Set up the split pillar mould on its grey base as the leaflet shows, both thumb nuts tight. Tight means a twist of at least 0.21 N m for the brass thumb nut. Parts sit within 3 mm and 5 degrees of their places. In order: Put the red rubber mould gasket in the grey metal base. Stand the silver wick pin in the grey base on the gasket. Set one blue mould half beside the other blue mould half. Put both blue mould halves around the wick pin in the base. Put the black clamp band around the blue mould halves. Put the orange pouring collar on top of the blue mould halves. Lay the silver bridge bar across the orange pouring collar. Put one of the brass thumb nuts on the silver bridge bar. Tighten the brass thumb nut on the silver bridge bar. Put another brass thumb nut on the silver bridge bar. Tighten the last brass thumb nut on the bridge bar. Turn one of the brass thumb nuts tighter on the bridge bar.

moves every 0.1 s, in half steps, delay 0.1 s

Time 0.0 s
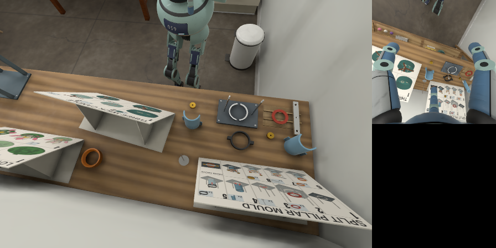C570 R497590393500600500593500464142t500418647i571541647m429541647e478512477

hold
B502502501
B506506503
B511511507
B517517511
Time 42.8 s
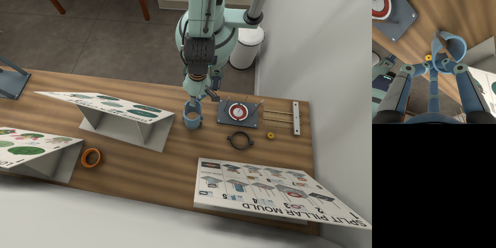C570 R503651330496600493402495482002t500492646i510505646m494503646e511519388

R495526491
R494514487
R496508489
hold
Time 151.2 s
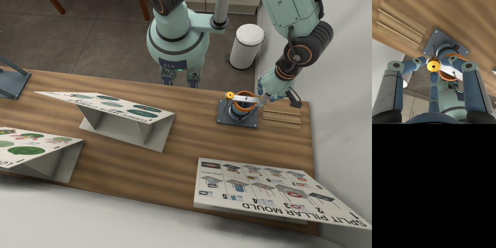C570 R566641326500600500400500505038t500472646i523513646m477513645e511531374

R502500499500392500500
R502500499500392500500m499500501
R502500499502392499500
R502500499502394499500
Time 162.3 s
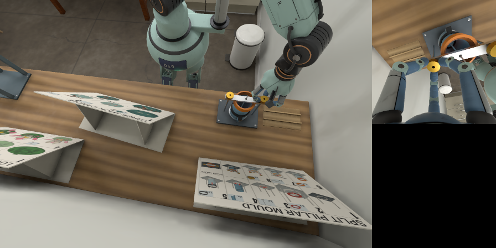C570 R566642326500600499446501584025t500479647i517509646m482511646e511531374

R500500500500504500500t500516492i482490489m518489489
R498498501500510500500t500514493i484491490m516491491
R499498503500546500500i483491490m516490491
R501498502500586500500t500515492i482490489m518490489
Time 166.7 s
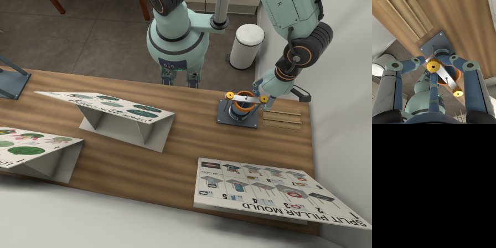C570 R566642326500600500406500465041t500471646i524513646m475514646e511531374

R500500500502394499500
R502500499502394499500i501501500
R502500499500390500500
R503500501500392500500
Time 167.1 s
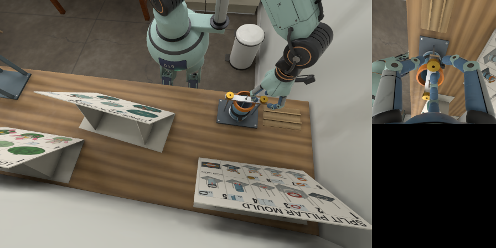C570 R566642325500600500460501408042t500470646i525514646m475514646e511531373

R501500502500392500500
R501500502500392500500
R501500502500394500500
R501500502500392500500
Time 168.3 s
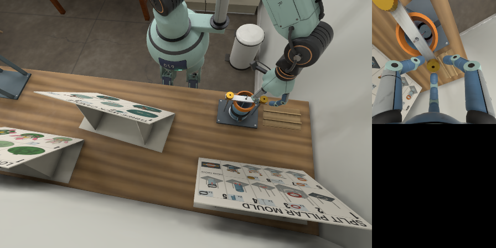C570 R566642326500600500590500544043t500470646i526515646m475514646e511531374

R498500501501392502500
R500500500500392500500
R500500500500392500500
R497500499500392500500
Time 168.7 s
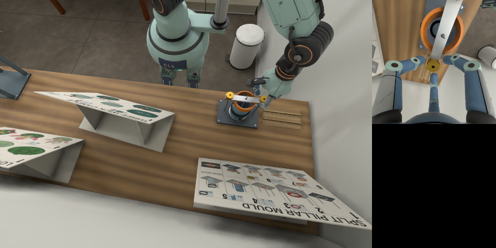C570 R566642326500600500529500596043t500470646i526515646m475514646e511531374

R497500499500394500500
R499500498500400500500
R500500500500436500500
hold
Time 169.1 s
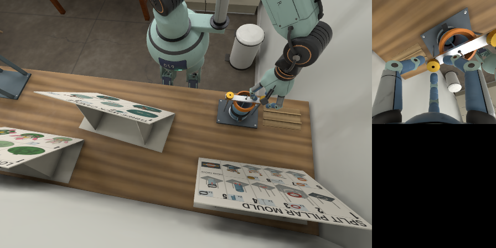C570 R566642326500600499453501588043t500470646i526515646m475514646e511531374

hold
R500500500500500500500
hold
Rt500505500i496498500m505497500
Rt500511500i490495500m510494500
R500500500500502500500i490495500
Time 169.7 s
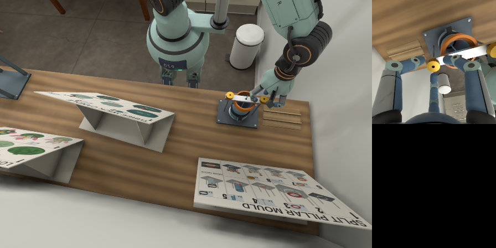C570 R566642326500600499444501583042t500471646i525514646m475514646e511531374

Rt500511500i490494500m510494500
R500500500500502500500t500504500i493495500
R500500500500504500500t500508496i491494495m511494494
Rt500517490i481488486m521487485
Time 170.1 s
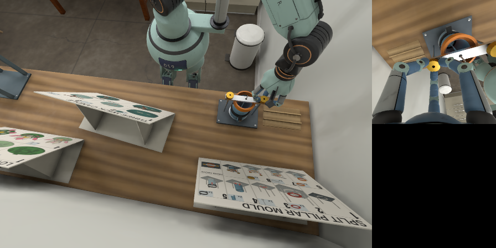C570 R566642326500600499445501584023t500480647i516510647m483510648e511531374

R500502500500502500500t500520488i477487482m525485481
R500500500500508500500t500516492i482490488m519487487
R500498500500542500500m518487488
R500498500500578500500m517487488
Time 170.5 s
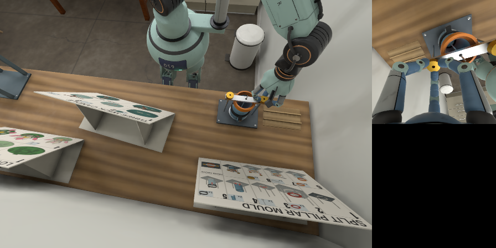C570 R566642326500600499448501586020t500481646i515509645m486510646e511531374

R500498500500596500500
R500498500500598500500t500518491i480488487m520485486
R501498502500598500500t500520489i478486485m523483483
R501498502500600500500t500522487i475485482m526482480
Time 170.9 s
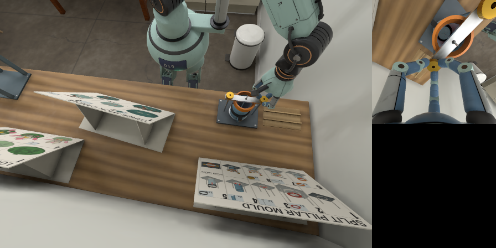C570 R566642326500600500510500599020t500481646i515509645m485510646e511531374

R500498500500598500500
R500498500500598500500
R500496500500598500500t500522488i476485483
R500496500500596500500
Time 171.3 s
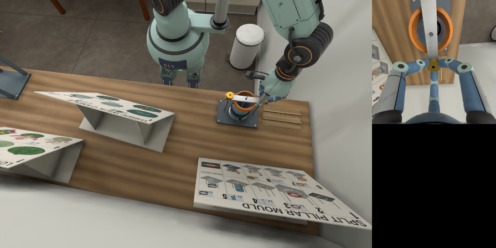C570 R566642326500600500575500566020t500481645i514509645m485509646e512531374

R500498500500600500500
R500496500500598500500
R500496500500598500500
R500498500500596500500
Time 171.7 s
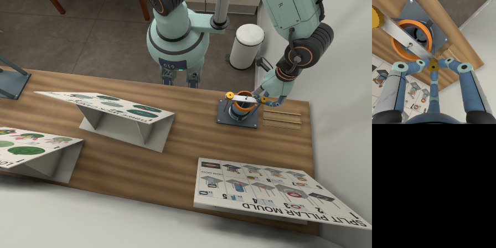C570 R566642326500600500600500499020t500481645i514509645m485509646e512532373

R500496500500580500500
R500496500500564500500m525481480
R500496500500556500500t500520490i479486486m522482483
R500496500500556500500t500515493i485489490m517485488
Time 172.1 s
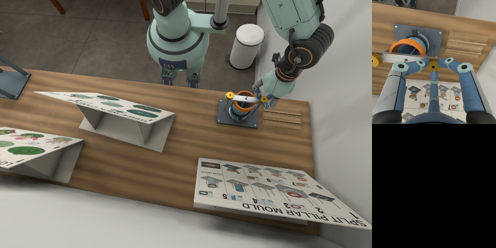C570 R566642326500600501582501442020t500481645i514509645m485509646e512532373

R500496500500554500500
R501498502500554500500t500516492
R501498502498556501500
R500496500498554501500t500517491i483489489m519485486
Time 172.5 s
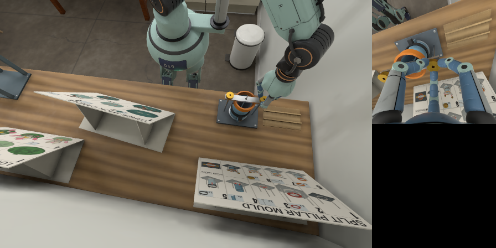C570 R566642326500600501551501414020t500480646i515509645m484509646e512532373

R500496500499554498500t500520490i480487487m522483484
R500498500499554498500t500522488i478485484m524482481
R501498502500554500500t500520489i481487487m521483484
R501496502500554500500t500518490i482488488m520484485
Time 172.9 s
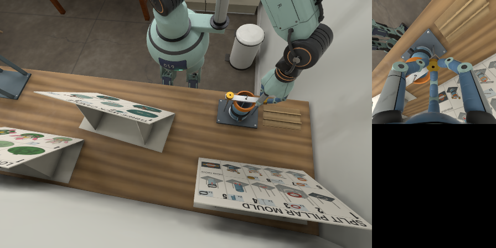C570 R566642325500600500512500401020t500480646i514509645m485509646e512532373

R500496500500554500500t500517491i484488489m519484486
R500496500500556500500t500519490i481487487m521483484
R501496502500556500500t500522488i478485484m524482481
R501496502498554501500t500523487i477485483m525481480
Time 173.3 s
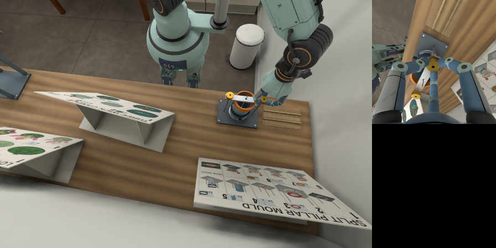C570 R566642325500600501471501404020t500480646i515508645m485509646e511532373

R501496502498554501500
R500496500499554498500
R500496500499554498500
R500496500500554500500
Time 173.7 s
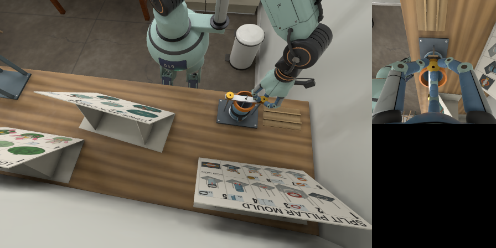C570 R566642325500600500435500424020t500481645i515508645m485509646e511531373

R500496500500556500500
R500496500500556500500
R500496500500556500500m524479480
R500496500498554501500
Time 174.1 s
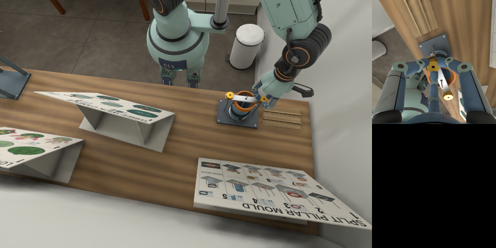C570 R566642326501600500410501456020t500481645i515508645m485509646e511531373

R500496500498554501500
R500496500500554500500
R502496499500540500500
R502496499500526500500
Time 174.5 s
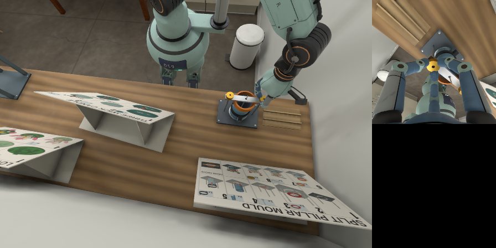C570 R566642326500600500400500495020t500481645i515508645m486510646e511531374

R499496498500520500500i476487484m522478481
R499496498500520500500
R500500500500500500500
Ri475488484m521477481
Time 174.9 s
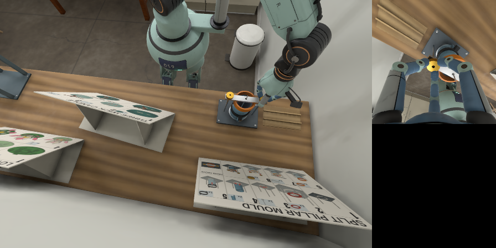C570 R566642326500600500401500512020t500481645i516507645m486510645e511531374

hold
hold
hold
R500500500500504500500
R500500500500516500500i476488484m521477480
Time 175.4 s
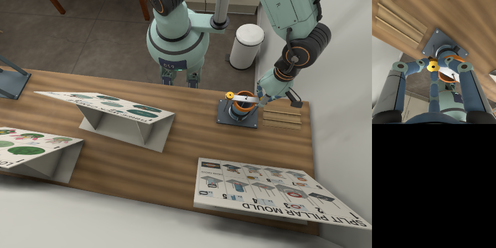C570 R566643326500600500400500508020t500481645i515508645m486509645e511531374

R500500500500528500500
R500500500500534500500
R500500500500532500500
R500500500500520500500m520476481
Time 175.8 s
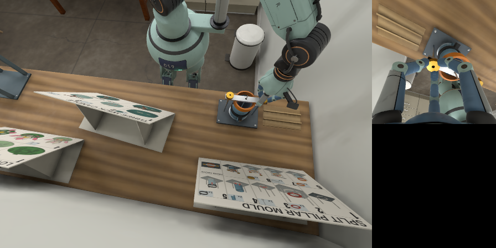C570 R566643326501600500403501525020t500480645i516507645m486509645e511531374

hold
hold
Rt500518491i481492489m519483486
Rt500506497i493497497m506493496
Rt500499500i501500500m499500500
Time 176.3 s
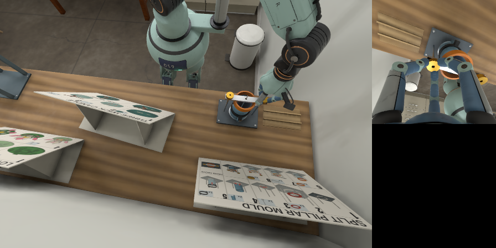C570 R566643326501600500406501533020t500480646i516507645m486510645e511531374

Rt500497500i502501500m497501500
Rt500495500i504503500m495502500
Rt500490500i509507500m488505500
Rt500490501i509507501m488505501
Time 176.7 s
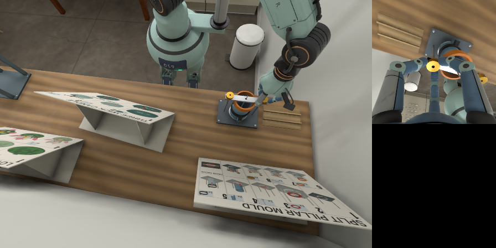C570 R566643326501600500406501533029t500476646i519509645m483512645e511531374

Rt500495501i506505501m492503501
hold
hold
hold
R500482500
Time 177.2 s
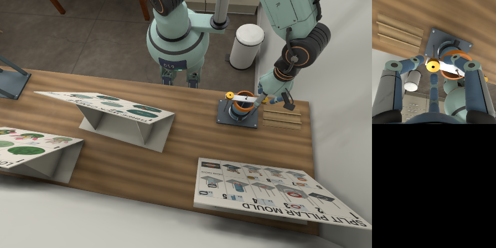C570 R566643326501600500406501534046t500469647i526515646m473516646e511531374

R498466501500496500500
R494458500501472502500
R486460502501446502500
R482472504500426500500
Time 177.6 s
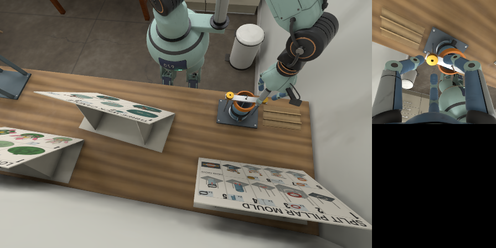C570 R565636326500600500402500520046t500469647i526515646m473515646e509529376

R478488505500416500500
R478496503500412500500
R478500503501412502500
R480500502501414502500
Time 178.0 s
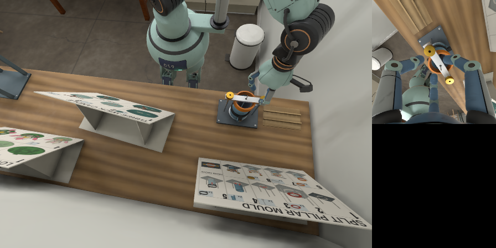C570 R560633327500600500409500458046t500469647i526515646m473515646e505526378

R480500502502414499500
R478500503502412499500
R478500503500412500500
R478500505500414500500
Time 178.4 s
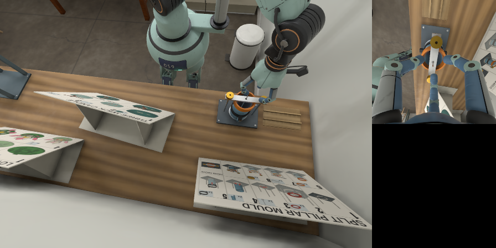C570 R555633328500600500454500411046t500469647i526515646m473515646e502525379

R480500504501414502500
R478500505501412502500
R478500503500412500500
R478500503500412500500
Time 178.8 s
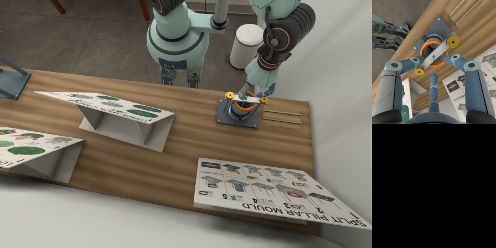C570 R551633328500600500517500402046t500469647i526515646m473515646e500523381

R478500503500412500500
R480500502500412500500
R480500504501412502500
R478500505501412502500
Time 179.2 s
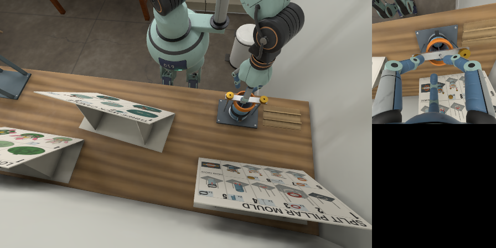C570 R546633329500600500574499433046t500469647i526515646m473515646e497522382

R478500505501412502500
R478500503500412500500
R480498502500414500500
R480500504500412500500
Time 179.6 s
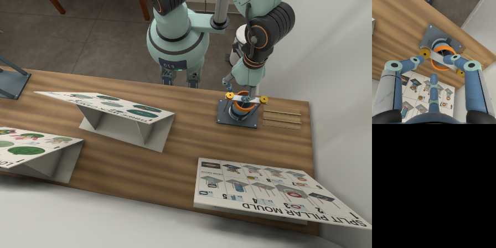C570 R541633330500600500600500493046t500469647i526515646m473515646e494521384

R480502504501412502500
R482504502501412502500
R484506503500414500500
R488508502500418500500
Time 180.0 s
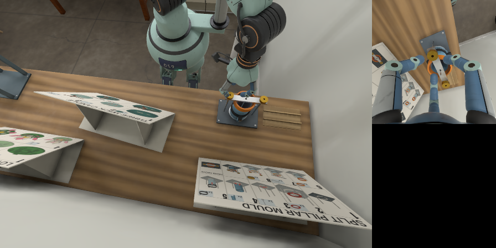C570 R537633330500600500583500556046t500469647i526515646m473515646e492520385

R492510501500424500500
R496510501500442500500
R498508501500460500500
R500504500501480502500
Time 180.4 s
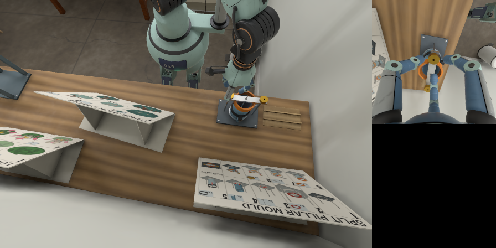C570 R536635331501600500546500589046t500469647i526515646m473515646e492520385

hold
R500500500500500500500
hold
hold
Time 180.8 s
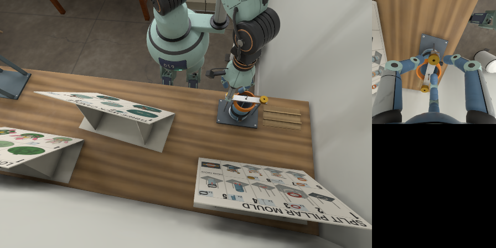C570 R536636331500600500541500591046t500469647i526515646m473515646e492520384

R500514500
R501526502
R501530502
R500528500
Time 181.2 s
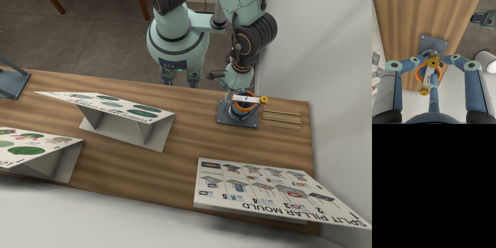C570 R536639331500600500541500591046t500469647i526515646m473515646e493521383

R500518500
hold
hold
hold
Rt500512500i490495500m510494500
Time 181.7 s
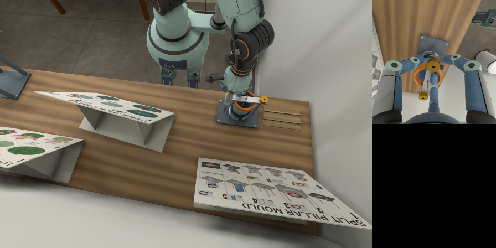C570 R536642331500600500542500591046t500469647i526515646m473515646e494522381

R500500500500502500500
Rt500513500i489494500m510494500
R500500500500502500500t500507500i489494500m511494500
R500500500500502500500t500504498i497498498m503498498
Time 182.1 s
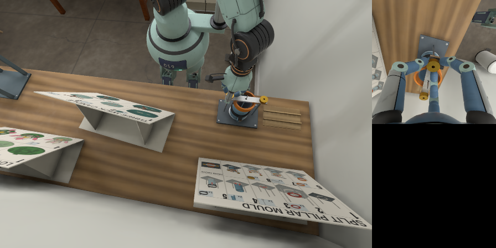C570 R536642331500600500542500591026t500478648i518510647m482510647e494522381

R501502502500502500500t500513493i487492491m513493492
R501502502500502500500t500522487i477486482m523487483
R501500502500510500500t500525486i473485480m526485481
R501498502500542500500
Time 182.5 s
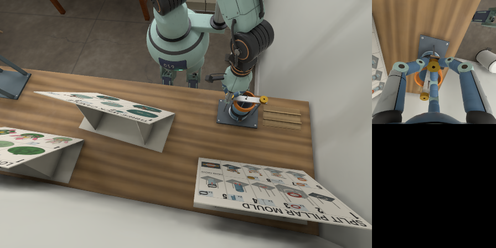C570 R536643331500600500544500590021t500480647i516509646m485509646e494522381

R501498502500578500500t500523487
R501498502500594500500i474485481
R501498502500598500500
R503498501500598500500
